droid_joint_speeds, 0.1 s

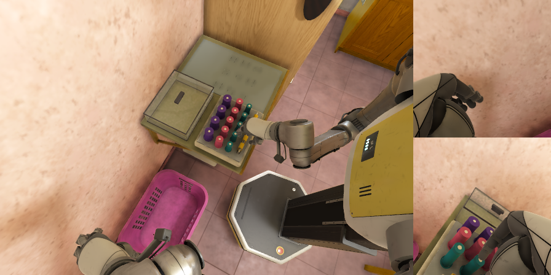R joints -13 12 -52 129 -39 -88 53, 372 -109 161, 10 -3 -99, 97 -21 10, 17, tips 15 27 134, 16 74 136, 7 47 80, -11 44 71. L joints 24 49 -11 129 41 -98 41, 579 346 380, 0 0 -100, -100 0 0, 104, tips 9 10 133, 25 -112 135, 6 -113 135, -11 -113 131. Torso joints 909. Base. Camera 426 245 950, 10 -36 -93, -93 -35 3

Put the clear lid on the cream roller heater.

[0.00, 0.00, 0.00, 0.00, 0.00, 0.00, 0.00, 0.54, -0.021, -0.119, 0.005, 0.020, 0.122, 0.002, -0.009, 0.128, 0.208, 0.000, 0.000, 0.000, 0.00, 0.00, 0.00, 0.00, 0.00, 0.00, 0.00, 0.00, 0.000, 0.000, 0.000, 0.000, 0.000, 0.000, 0.000, 0.000, 0.000, 0.000, 0.000, 0.000, 0.000, 0.000, 0.000, 0.00]
